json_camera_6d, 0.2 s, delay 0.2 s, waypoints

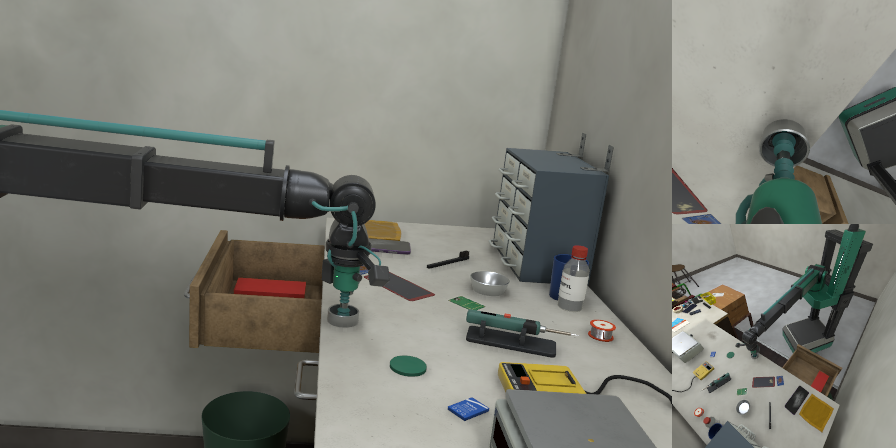R 11 149 1066, -7 96 29, -74 15 -66, 40. Camera 1207, 7 -96 -29
{"arm": {"position": [0.011, 0.149, 1.066], "rotation": [0.671, 0.256, -0.695, -0.738, 0.147, -0.659], "gripper": 0.040}}

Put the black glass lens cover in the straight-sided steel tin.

{"arm": {"position": [0.014, 0.136, 1.061], "rotation": [0.672, 0.253, -0.696, -0.738, 0.150, -0.658], "gripper": 0.040}}
